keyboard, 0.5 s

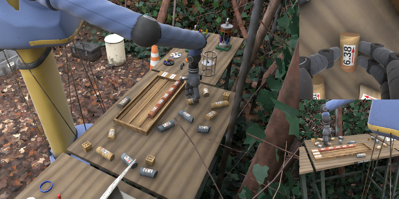R 222 923 1196, 3 99 -11, -24 12 96, 28, tips 0 -26 176, 15 25 178, -15 25 178. Base. Camera 953, -2 61 79, 100 4 0

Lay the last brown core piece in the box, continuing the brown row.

> a6 r45 s4 x15 thumb 0 1 -1 index 0 -2 -1 middle 0 -2 0
